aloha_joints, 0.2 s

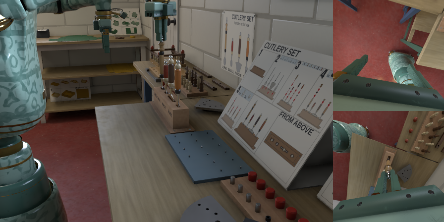R joints 118 -10 -111 46 154 -105 142, 567 46 258, 0 1 -100, 85 53 0, 12. L joints 92 73 -77 127 -128 118 -166, 388 318 190, 0 0 -100, 0 -100 0, 110. Torso joints 298. Base. Camera 295 -1134 402, 22 92 -33, 97 -24 -1
[1.598, 1.269, -1.349, 2.210, -2.236, 2.064, -2.898, 1.00, 2.061, -0.166, -1.938, 0.797, 2.681, -1.831, 2.477, 0.11, 0.298, 0.000, 0.000, 0.000]

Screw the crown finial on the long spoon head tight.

[1.598, 1.269, -1.349, 2.209, -2.236, 2.064, -2.899, 1.00, 2.073, -0.171, -1.967, 0.801, 2.702, -1.812, 2.635, 0.00, 0.298, 0.000, 0.000, 0.000]
